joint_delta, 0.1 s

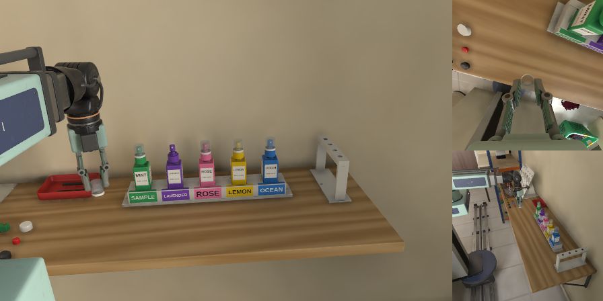R joints 8 87 26 26 0 -87 -29, 558 -67 140, 0 0 -100, 36 -93 0, 26. Torso joints 702. Camera -198 -315 530, 91 -5 -40, -7 -100 -3

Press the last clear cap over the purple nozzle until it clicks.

R524561513513499438476474
